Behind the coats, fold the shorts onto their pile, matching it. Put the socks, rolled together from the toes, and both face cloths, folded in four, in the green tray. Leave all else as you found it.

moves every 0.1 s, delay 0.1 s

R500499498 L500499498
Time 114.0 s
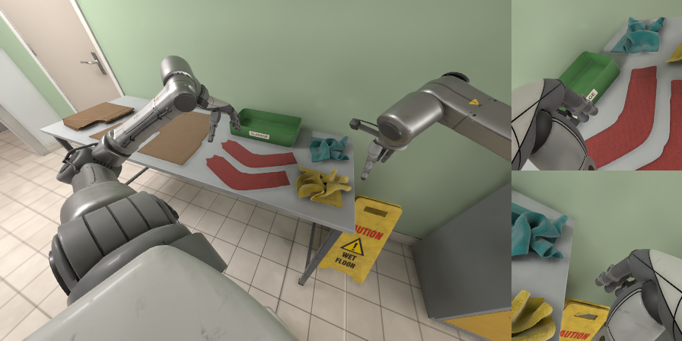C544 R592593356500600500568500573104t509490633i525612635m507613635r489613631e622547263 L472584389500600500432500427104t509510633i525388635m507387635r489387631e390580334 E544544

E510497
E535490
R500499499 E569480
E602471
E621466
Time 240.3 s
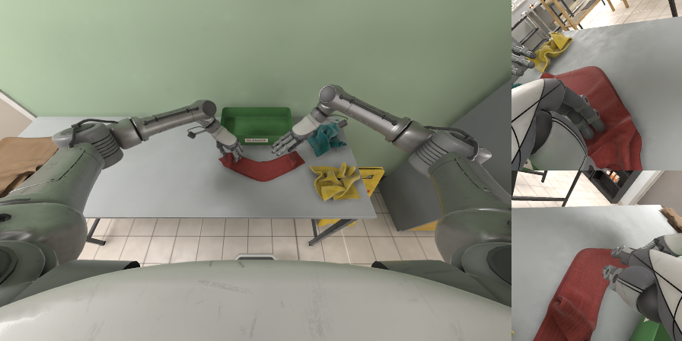C557 R546645373501600500408501460039t530605601i529655605m505665610r481657606e615583314 L471660372502600500409502541045t513480634i525418635m506419635r489418631e398583320 E500557

L499500499
hold
L500500498
L500500499
hold
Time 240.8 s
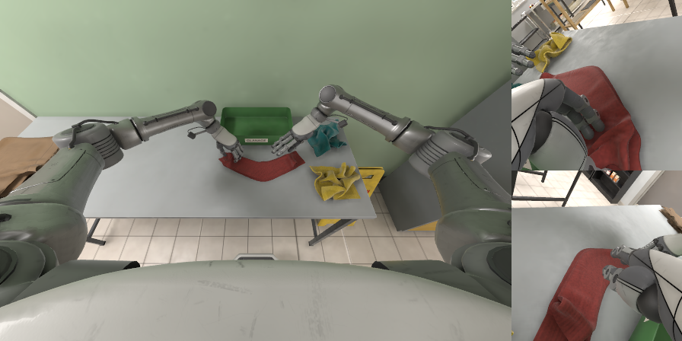C557 R546645373501600500408501460039t530605601i529655605m505665610r481657606e615583314 L470660372502600500409502541045t513480634i525418635m506419635r489418631e398583320 E500557

L500500499
L500501499
Lm501499500
hold
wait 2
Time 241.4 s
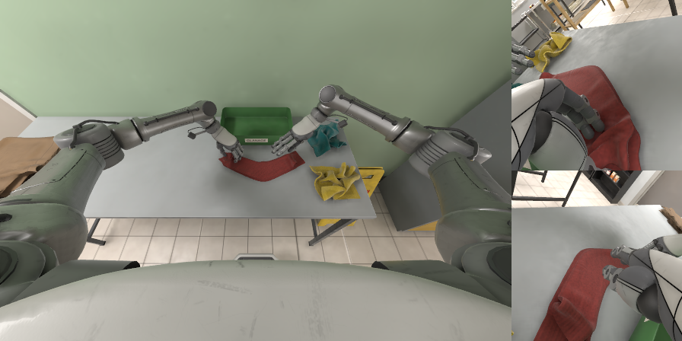C557 R546645373501600500408501460039t530605601i529655605m505665610r481657606e615583314 L470661372502600500409502541046t513480634i525418635m507418635r489418631e398584320 E500557

L499501498499500499500
L499501498499500498500
L500501499
L500502499
hold
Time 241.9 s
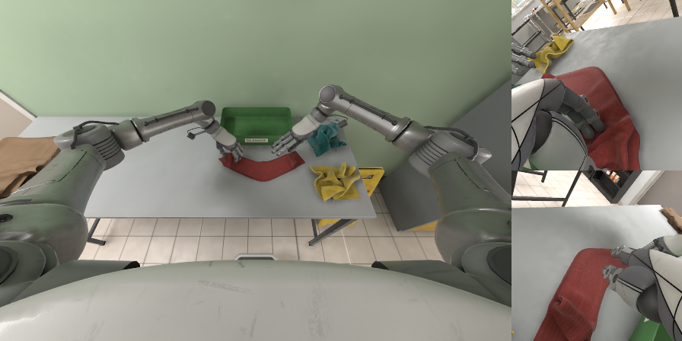C557 R546645373501600501408501460039t530605601i529655605m505665610r481657606e615583314 L470661372504600499409504541046t513480634i525418635m507418635r489418631e398584320 E500557

Lm499500501
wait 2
L500501498t501496500i500503500m500503500r500503500
L502501498t501495500i500505500m500505500r500505500
L503501498t501495500i500505500m500505500r500505500
L503501497t501495500i500505500m500505500r500505500
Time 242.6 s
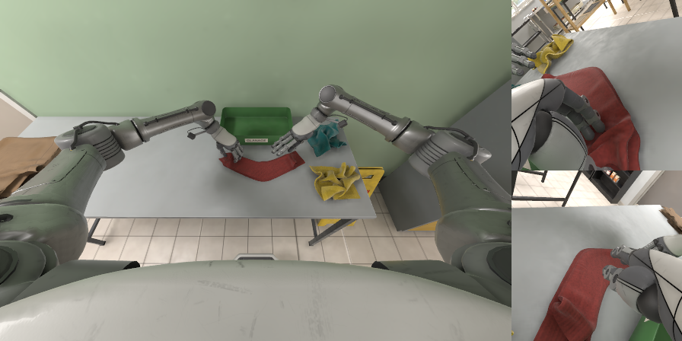C557 R546645373501600500408501460039t530605601i529655605m505665610r481657606e615583314 L471661372504600499409504541039t514477634i525422635m506422635r489422631e399584320 E500557

L503501497t501495500i500505500m500505500r500505500
L503501497i500505500m500505500r500505500
L503501497t501495500i500505500m500505500r500505500
L502501497t501495500i500505500m500505500r500505500
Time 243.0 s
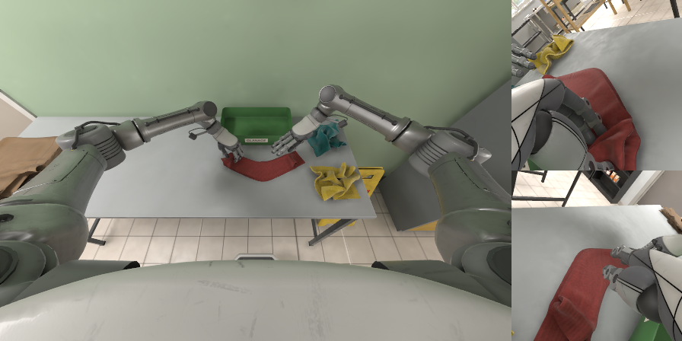C557 R546645373501600501408501460039t530605601i529655605m505665610r481657606e615583314 L472661371504600499409504541028t515472634i525428635m506428635r489428631e399584320 E500557

L502501497t501495500i500505500m500505500r500505500
L502502497t501496500i500505500m500505500r500505500
L503502497t501495500i500505500m500505500r500505500
L503502497t501495500i500505500m500505500r500505500
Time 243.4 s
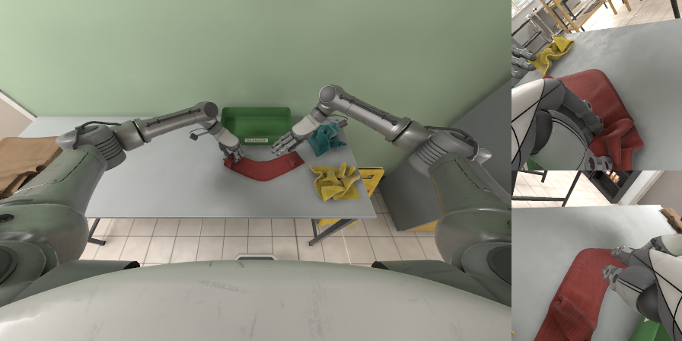C557 R546645373501600501408501460039t530605601i529655605m505665610r481657606e615583314 L474661371504600499409504541016t516466634i525434635m506434635r489435631e399585320 E500557

L502502497t501495500i500505500m500505500r500505500
L502502497t501495500i500505500m500504500r500505500
L502501497t501495500i500505500m500505500r500505500
L503501497t501494500i500506500m500505500r500506500
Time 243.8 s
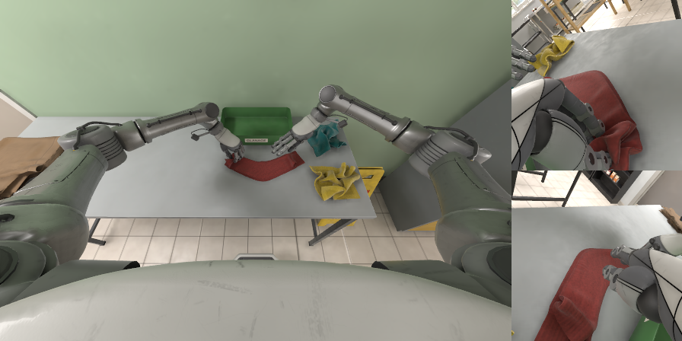C557 R546645373501600501408501460039t530605601i529655605m505665610r481657606e615583314 L475661370504600499409504541005t517461635i525440636m506440635r489441632e399585320 E500557

L502502497t501493500i500506500m500505500r500506500
Lt501492499i500506499m500505500r500505500
L500502498t501496499i500505499m500505500
L500501498t502488497i499505498m500502499
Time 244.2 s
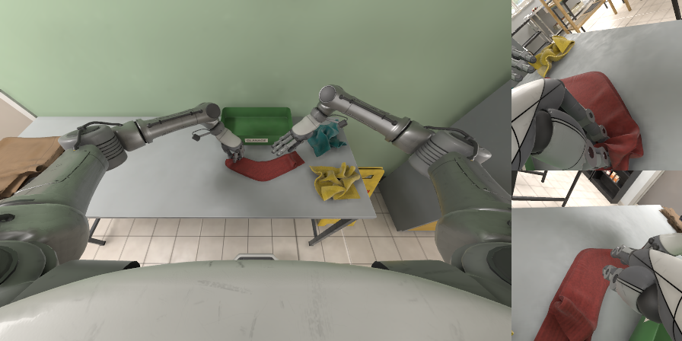C557 R546645373501600501408501460039t530605601i529655605m505665610r481657606e615583314 L476660370504600499409504541001t516461636i526444636m506444636r489448632e399585320 E500557

Lt503475492i497511496m500505497
L499502499t505463485i495516493m499509495
Lt506459481i494519491m499511494
Lt505460481
Lt505460482
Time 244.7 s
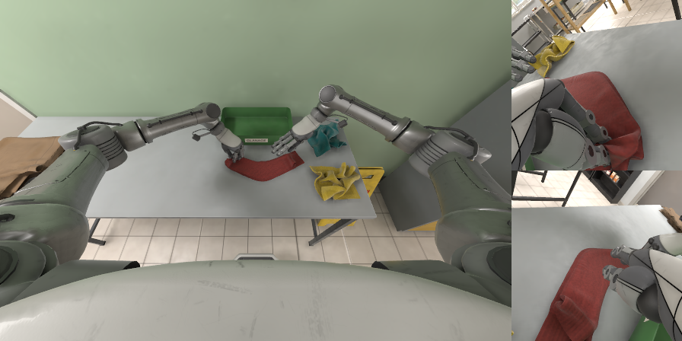C557 R546645373501600501408501460039t530605601i529655605m505665610r481657606e615583314 L476660370504600499409504541000t517459636i527445636m507444636r489449632e399585320 E500557

Lt505461482
Lt505461482
R499499498500501500500 L500500498500500501500t505461482
R500498497500502500500 L500498498501500502500t505461482
R500497494500504500500 L501496498502500503500t505461482
R500496492500505500500 L502493497502500505500t505461482
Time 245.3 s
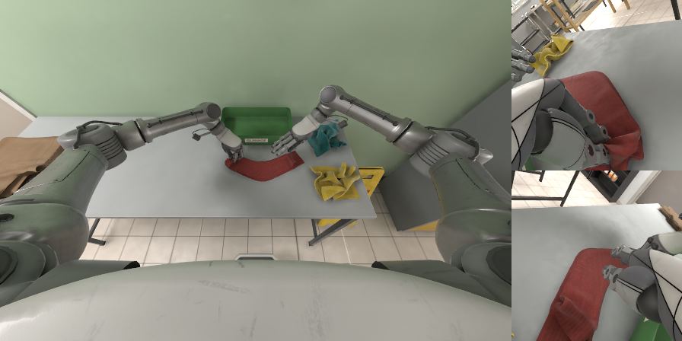C557 R546645372501600500407501463039t530605601i529655605m505665610r481657606e616583313 L476660370501600500409501541000t517459636i527445636m507444636r489449632e399584320 E500557

R501496489500507501500 L504490496503500507500t505461482
R501495486500509501500 L504488497504500510500t505461482
R501494485500511500500 L505488497505500511500t505461482
R501494485500511500500 L507489496505500511500t505461481
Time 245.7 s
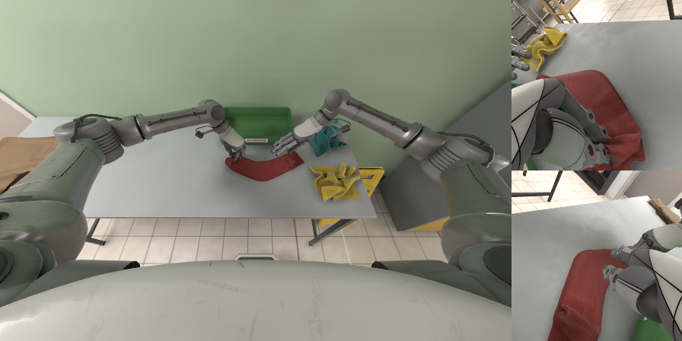C557 R547643367500600500403500475039t530605601i529655605m505665610r481657606e622583308 L477656369488599505410487541000t517458636i527445636m507444636r489449632e400579323 E500557

R501494485500511500500 L507491495505500511500t505461481
R500494484500511501500 L508492495505500511500t505461482
R500494484500511501500 L509494495506500510500t505461482
R501494484500511500500 L509497494505500510500t505461482
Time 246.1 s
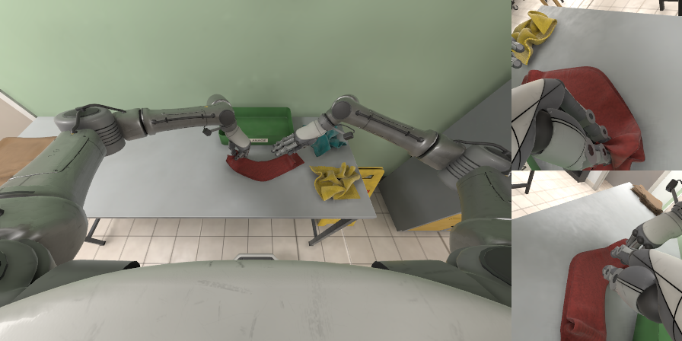C557 R547641361500600500400500491039t530605601i529655605m505665610r481657606e629583301 L480653368473596512413471539000t517458636i527445636m507445636r489449632e403575326 E500557

R500494485500510500500 L508499495505500511500t505461481
R500494485500511500500 L508500495505500511500t505461481
R501494485500511500500 L509501494505500511500t505461481
R501494484500511500500 L509502494505500511500t505461482
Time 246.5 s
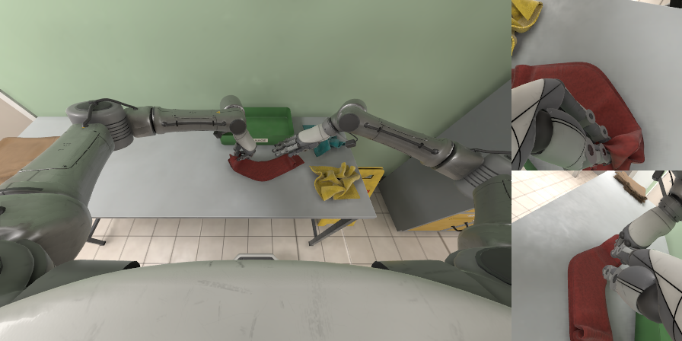C557 R547639356500600500400500507039t530605601i529655605m505665610r481657606e634582295 L483653366459589518419455537000t517458636i527445636m507445636r489449632e410573329 E500557

R500494485500510500500e510496488 L509503494506501511500t505461482
R500494485500510501500 L508504495506501511500t505461482
R500494486500510500500 L506506495505500510500t505461481
R500495487500509500500 L505506496504500508500t505461481
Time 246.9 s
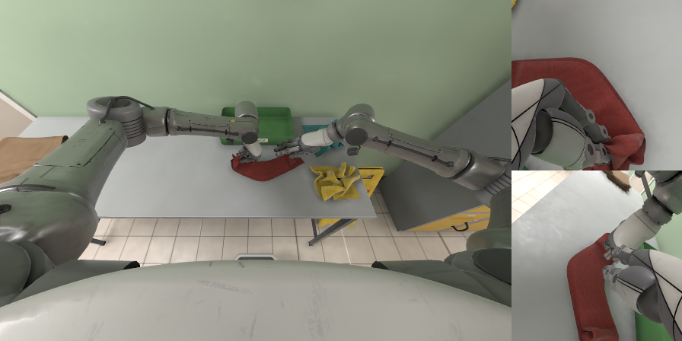C557 R548637350500600500402500522039t530605601i529655605m505665610r481657606e638580289 L485654365445580525427440533000t517458636i527445636m507445636r489449632e419573332 E500557

R500496490500507500500 L504505497503500507500t505461481e517500504
R499497492500505500500 L502505498503500505500t505461481e515499504
R499498494500503500500 L502503498502500503500t505461481e510501502
L500501498t505461481
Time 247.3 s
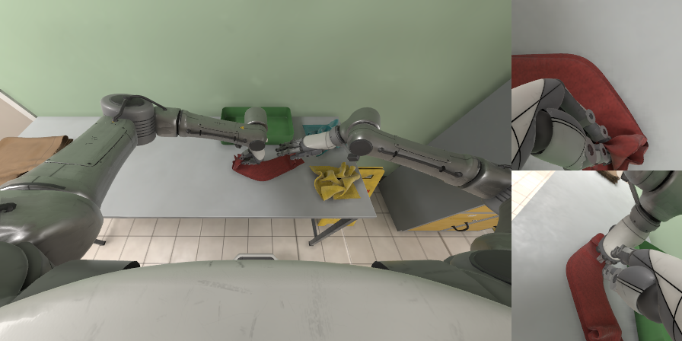C557 R548635347500600500405500530039t530605601i529655605m505665610r481657606e640580286 L487656365439574528432433531000t517458636i527445636m507445636r489449632e424573334 E500557

Lt505461481
R499499499500500500500 L499499499500500500500t505461481
Lt505461481
L500499499t505461481
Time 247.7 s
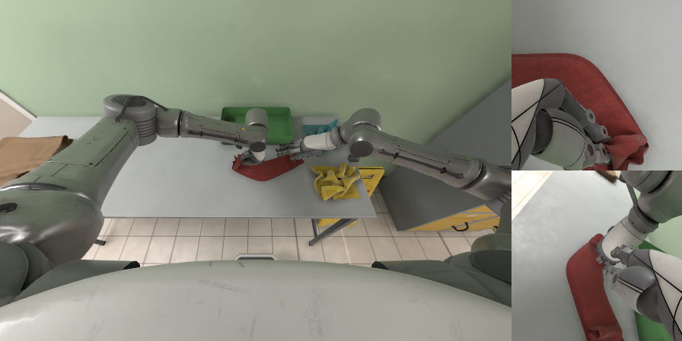C557 R548635347499600500405500530039t530605601i529655605m505665610r481657606e640580285 L487656365439574528432433531000t517458636i527445636m507445636r489449632e424573334 E500557

L501498498t505461481
L503497497501500501500t505461481
L505497496501500502500t505461481
L506498495501500503500t505461481
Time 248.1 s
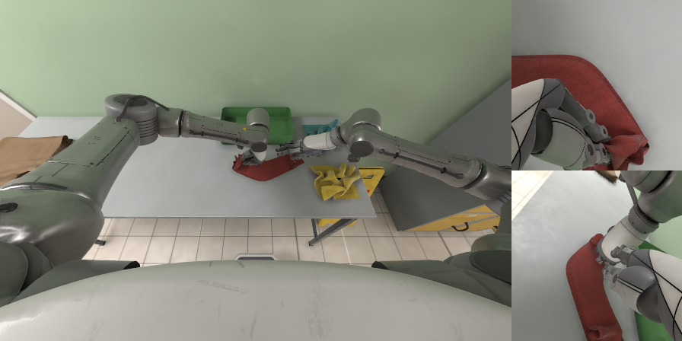C557 R548635347500600500405500530039t530605601i529655605m505665610r481657606e640580285 L488656364438573528433432530000t517458636i527445636m507445636r489449632e426573334 E500557

L506498495t505461481
L506500495501500502500t505461481
L506501495t505461482
L505502495t505461482
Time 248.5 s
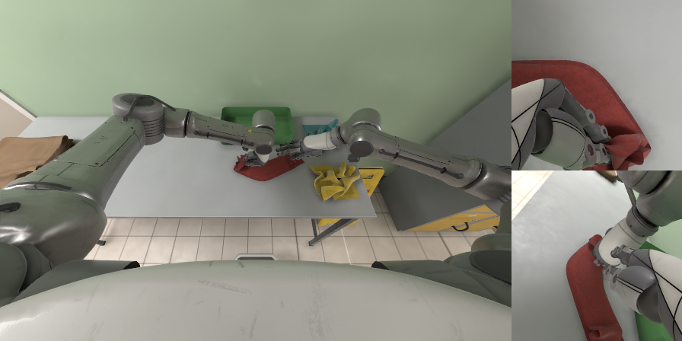C557 R548635347500600500405500530039t530605601i529655605m505665610r481657606e640580285 L491656362436571529435430530000t517458636i527445636m507445636r489449632e429573334 E500557

L503502496t505461481
L502502497t505461481i493521490
Lt505461481
Lt505461481
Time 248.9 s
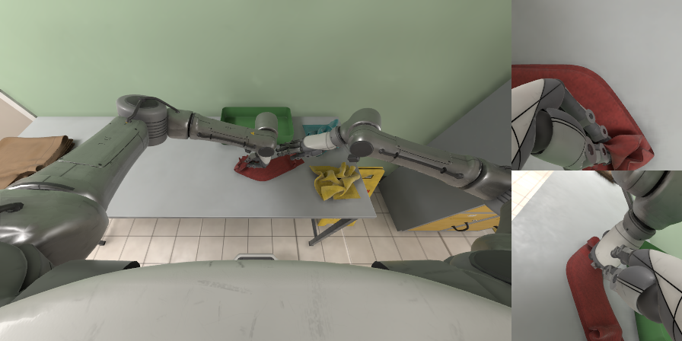C557 R548635347499600500405500530039t530605601i529655605m505665610r481657606e640580286 L492657362436571529435430530000t517458636i526444636m507444636r489449632e430574334 E500557

Lt505461481
Lt505461482
Lt505461482
Lt505461482
L498499499t505461481
Lt505462481
Lt505462482
Lt505462482
Lt505462482
Lt505462482
Lt505462482
L499499499501501501500t503471487i495515493m499506496r500496500
